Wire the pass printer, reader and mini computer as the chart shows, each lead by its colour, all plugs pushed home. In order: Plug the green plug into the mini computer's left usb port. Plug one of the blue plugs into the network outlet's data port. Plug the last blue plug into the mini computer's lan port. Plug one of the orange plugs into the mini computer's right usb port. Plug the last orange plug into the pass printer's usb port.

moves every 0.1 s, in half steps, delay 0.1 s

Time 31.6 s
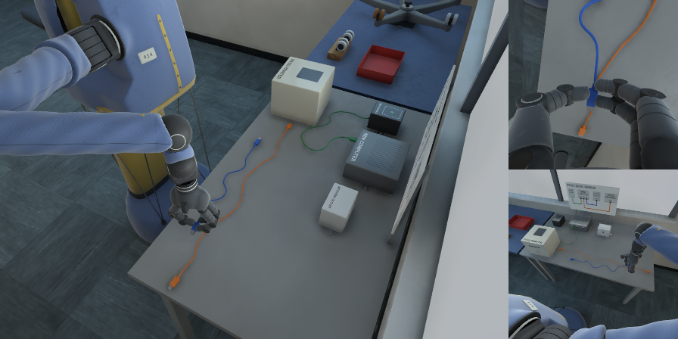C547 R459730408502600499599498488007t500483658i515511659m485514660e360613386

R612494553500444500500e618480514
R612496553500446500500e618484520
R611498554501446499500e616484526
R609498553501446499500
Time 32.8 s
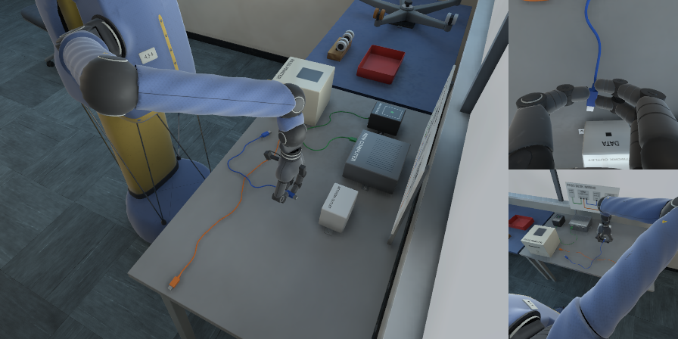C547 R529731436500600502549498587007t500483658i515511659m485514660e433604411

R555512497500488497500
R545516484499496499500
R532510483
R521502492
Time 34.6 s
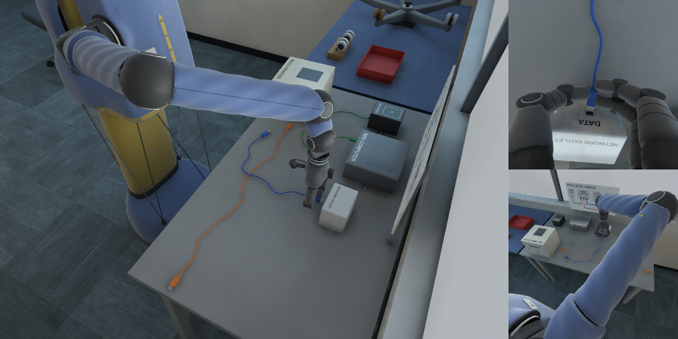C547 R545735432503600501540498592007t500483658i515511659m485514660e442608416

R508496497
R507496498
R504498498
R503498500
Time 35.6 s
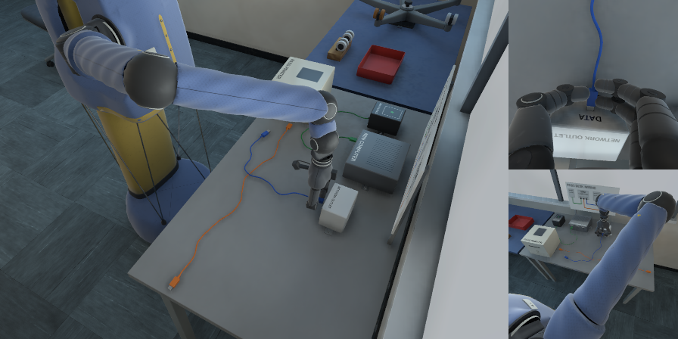C547 R547735431503600501540498592007t500483658i515511659m485514660e444608417

R508496497
R508496497
R510496498
R511496497
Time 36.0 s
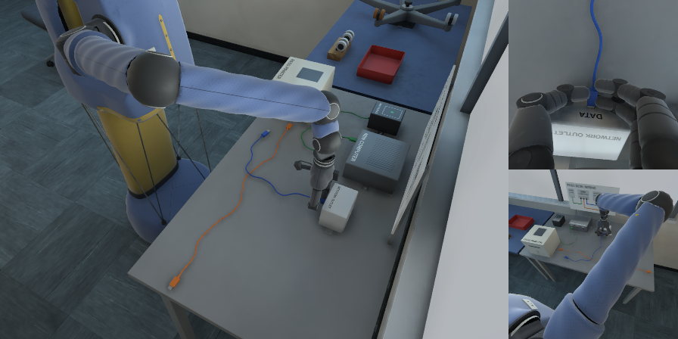C547 R548735430502600500540499592007t500483658i515511659m485514660e445609418

R511496497
R511496497
R508496497
R508496497
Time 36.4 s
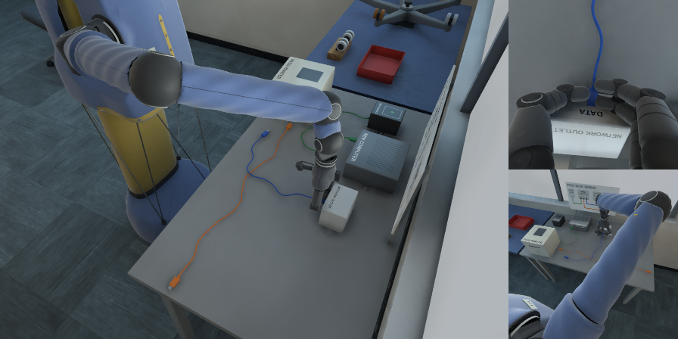C547 R549735430502600500540499592007t500483658i515511659m485514660e446609419

hold
hold
R501496501e506498505
R496496504
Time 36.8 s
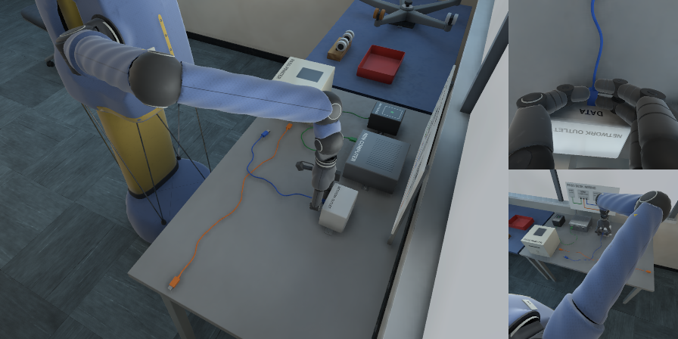C547 R549735429502600500540499592007t500483658i515511659m485514660e446609419

R494496503
hold
hold
R496496504
hold
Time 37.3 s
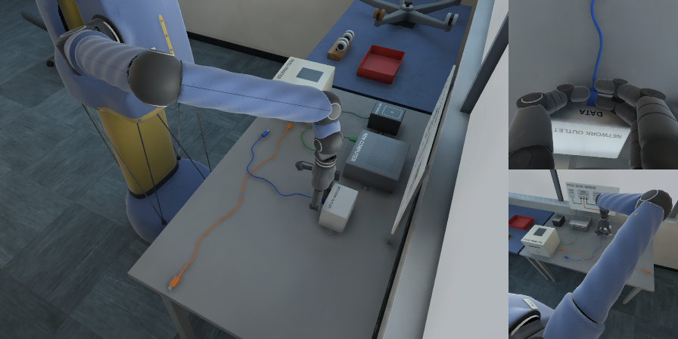C547 R549735430502600500540499592007t500483658i515511659m485514660e446608419

hold
R496496504t500510494i500492496m500490495
R494494503t500503498i500501499m500498497
R493490504t500494500i500510500m500507499
R492484506t500491501i500510500m500510499
R488468508t500490501i500512501m500509499
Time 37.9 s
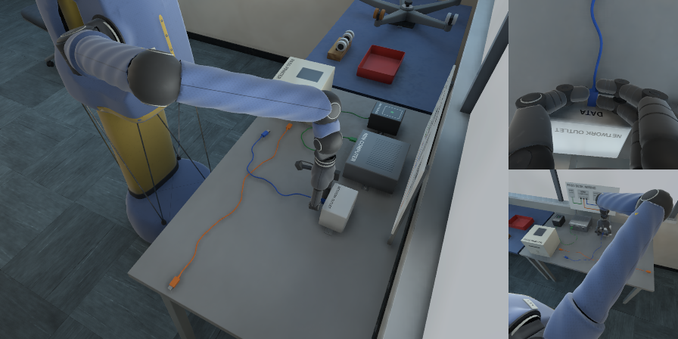C547 R548734430502600500540499592017t500479658i515518659m485519660e445607418

R486456509500498500500t500495500i500507501m500506500
R488460510t500499500m500502501
R487472520500494500500
R472480548499480501500e492480503
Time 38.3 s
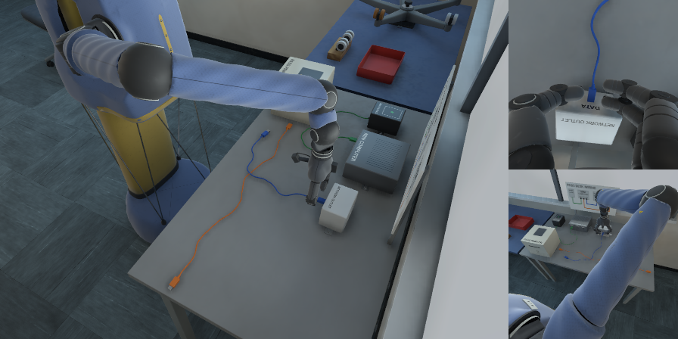C547 R546727432502600500539499592028t500474658i515524660m485525660e442603418

R457480578499466501500e489470506
R448484605501456501500e489470506
R443492619501450501500e495474509
R442498621501446501500e503478514
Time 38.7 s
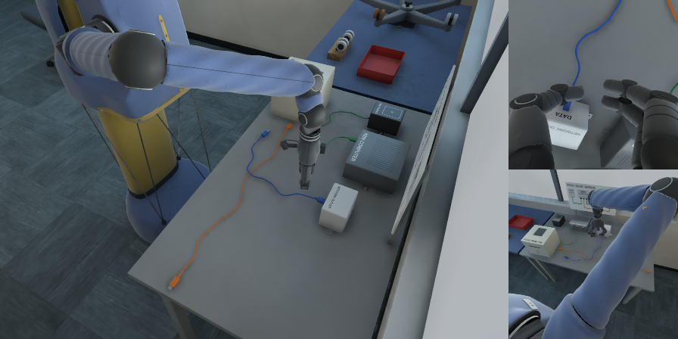C547 R537724449502600501514499599027t500475659i515524660m485524660e439597418

R443502622501446501500e509482517
R445504621503446503500e515486519
R443504622503446503500e521486525
R445504621503446503500e527488530
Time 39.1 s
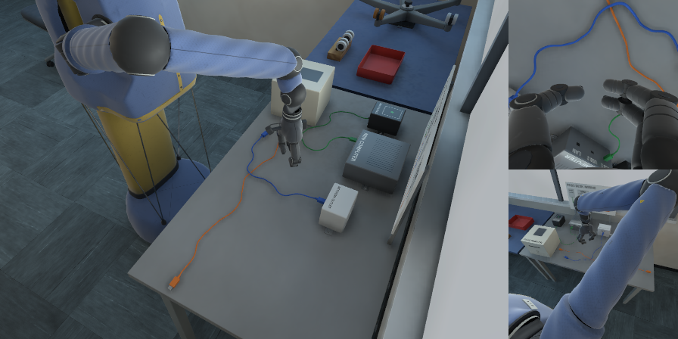C547 R526725474501600501475499597027t500475659i515524660m485524660e440592422

R443504622500446503500e531486537
R443506622501446501500e535490541
R445508624501446501500e538492544
R446516619503448503500e544500547
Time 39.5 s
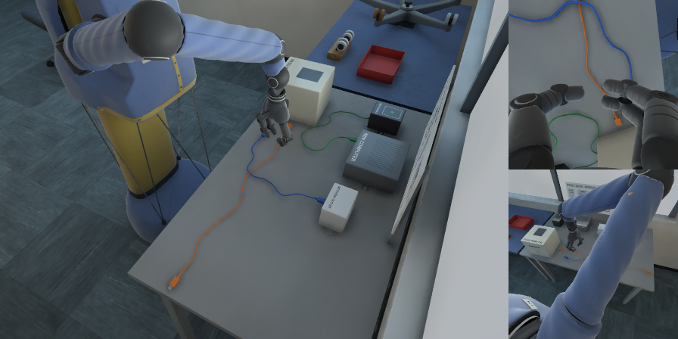C547 R515726499500600501440499580027t500475659i515524660m485524660e446587430

R449522614502450504500e548506551
R463524583501464501500e541512538
R479526546501480501500e528516520
R491526519501492501500
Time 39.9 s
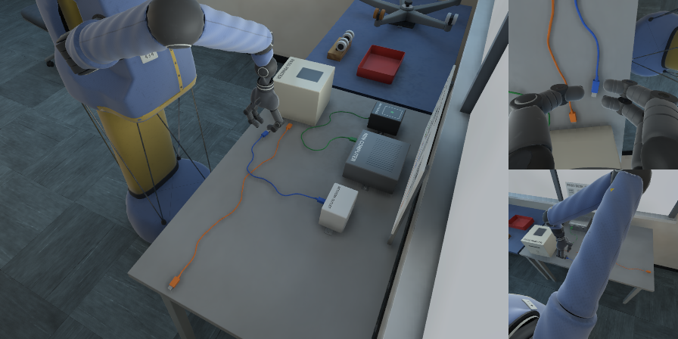C547 R506732520498600501418498557027t500475659i515524660m485524660e457588442

R496528507
R500528503
R500528503
R500520503
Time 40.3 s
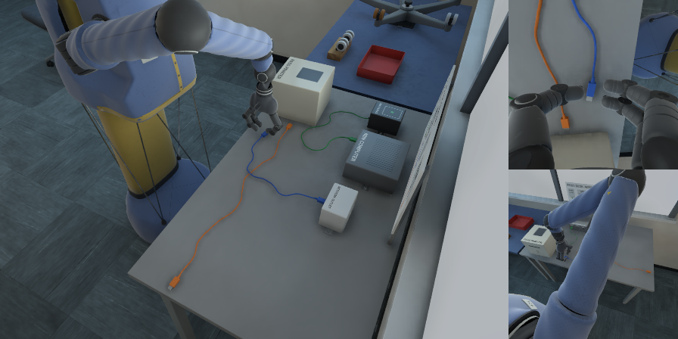C547 R506737520498600502417497556027t500475659i515524660m485524660e460591442

hold
R499502501
hold
hold
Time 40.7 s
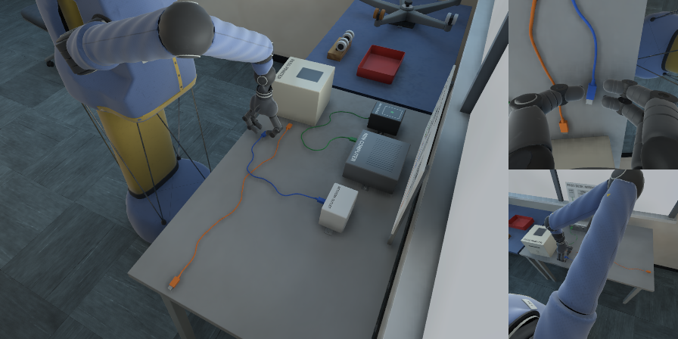C547 R506740520498600502418497556027t500475659i515524660m485524660e461593442

hold
R502506504501506499500
R503514503501510499500
R501518501500508500500
R501516501499504499500
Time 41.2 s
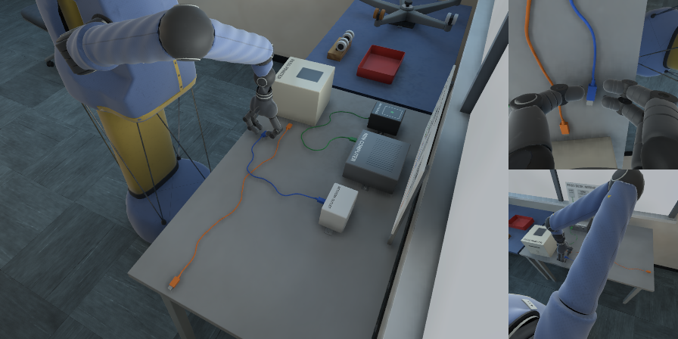C547 R506741520499600503420497559027t500475659i515524660m485524660e461595441

R499512504
R499508504
hold
hold
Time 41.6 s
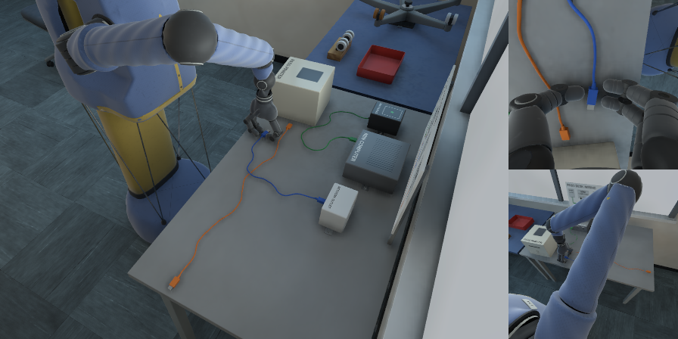C547 R506744520499600502421498561027t500475659i515524660m485524660e462598441

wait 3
R499502501t500506500i500495500m500495499
R499504501m500495500
R499506501m500495500
R500506503i500496501m500495501
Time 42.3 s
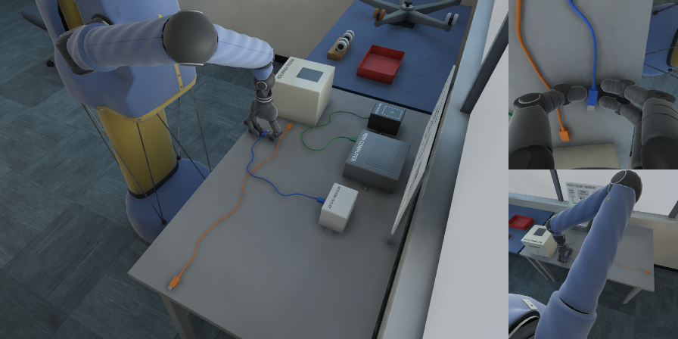C547 R506745520499600502421498561018t500480658i515521659m485521660e462598441

R500508503t500501501i500496501
Rt500502501i500496501m500495501
Rt500502501i500496501m500495501
Rt500503501i500496501
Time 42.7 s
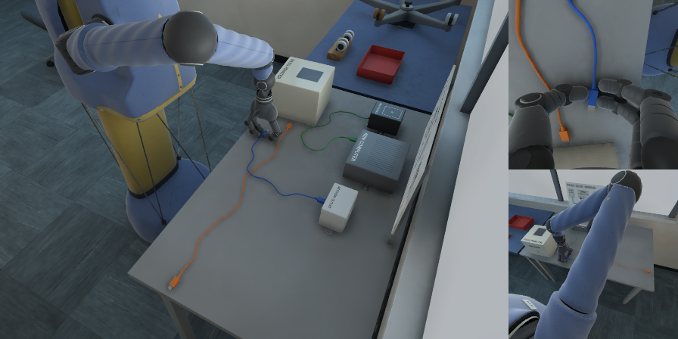C547 R506745520499600502421498561013t500481658i515517660m485516660e463598441

R499508501t500498500i500496500m500501500
Ri500495500
Rt500501500i500499500m500498500
Rt500506498i500497499m500495498
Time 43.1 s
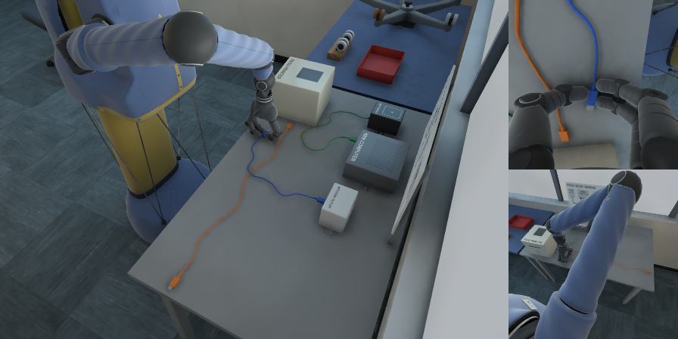C547 R506745520499600502421498561010t500481657i515513659m485515659e463598441

Rt500511496i500494498m500491497
Rt500512495i500492496m500490496
hold
R499508501i500492496m500489496
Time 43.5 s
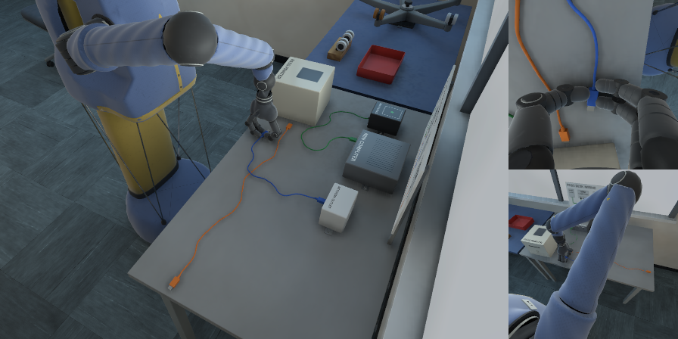C547 R506745520499600502421498561007t500484657i515512658m485515659e463598441

hold
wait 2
R499478501
R499460501
R501452501
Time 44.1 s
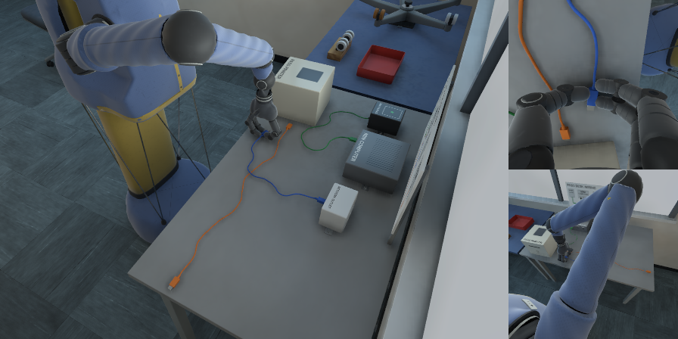C547 R506742520499600502421498561007t500483658i515512658m485514660e462598441

R506458500500504500500
R522460488499516501500t500512494i500491497m500489495
R539466476499530501500e488486495
R565472460500548500500e490500488
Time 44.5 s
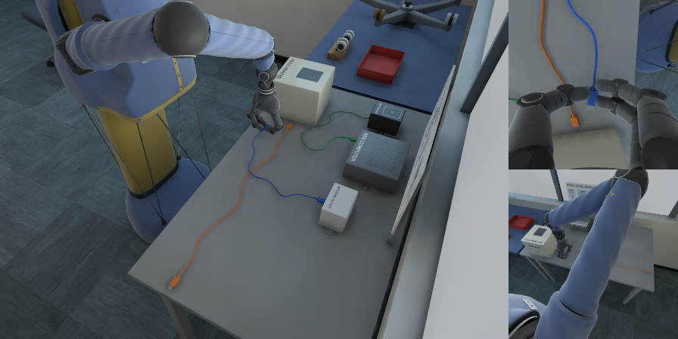C547 R509734518499600502426498567007t500484658i515512659m485514660e458592440

R586478446500562500500e494514483
R597486437500572500500e502526486
R597492437497572500500e511532491
R598496439497572500500e517536497
